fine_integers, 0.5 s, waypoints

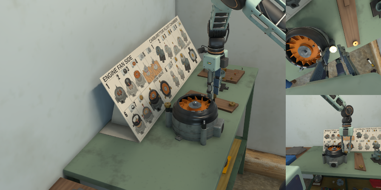R 426 -243 129, 0 0 -100, -25 -97 0, 36. Base. Camera 139 925 807, 41 -76 -50, -90 -44 -6
42639,-24273,12894,-31133,3956,-9,3579,0,0,0

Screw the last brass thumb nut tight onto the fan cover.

42579,-24289,14079,-31136,3883,-2,3221,2,11,3
